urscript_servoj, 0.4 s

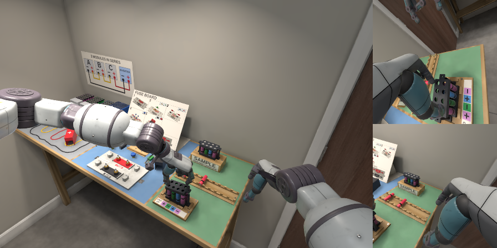R joints 73 61 -70 106 67 -44 44, 717 -226 1070, 3 38 -92, 98 15 9, 56, tips 21 5 153, 21 110 155, 9 54 93. L joints 90 42 -97 107 60 -49 20, 663 44 985, 7 13 -99, -61 79 6, 40, tips 21 -17 153, 21 -99 155, 9 -55 93. Torso joints 558. Base. Camera 144 -287 1622, 75 44 -50, 52 -85 4
servoj([1.2681, 1.0728, -1.2159, 1.8435, 1.1780, -0.7661, 0.7662]) # right
rq_move(134) # right
set_thumb([0.021, 0.005, 0.153]) # right
set_index([0.021, 0.110, 0.155]) # right
set_middle([0.009, 0.054, 0.093]) # right
servoj([1.5664, 0.7248, -1.6907, 1.8640, 1.0469, -0.8633, 0.3554]) # left
rq_move(170) # left
set_thumb([0.021, -0.017, 0.153]) # left
set_index([0.021, -0.099, 0.155]) # left
set_middle([0.009, -0.055, 0.093]) # left
set_torso([0.558])
set_base([0.000, 0.000, 0.0000])

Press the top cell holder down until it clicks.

servoj([1.2672, 1.0722, -1.2167, 1.8422, 1.1784, -0.7657, 0.7654]) # right
rq_move(135) # right
set_index([0.021, 0.109, 0.154]) # right
set_middle([0.009, 0.054, 0.092]) # right
servoj([1.5753, 0.7299, -1.6930, 1.7590, 1.4641, -0.7601, -0.2018]) # left
set_thumb([0.021, -0.016, 0.153]) # left
set_index([0.021, -0.100, 0.154]) # left
set_base([0.000, 0.000, -0.0002])
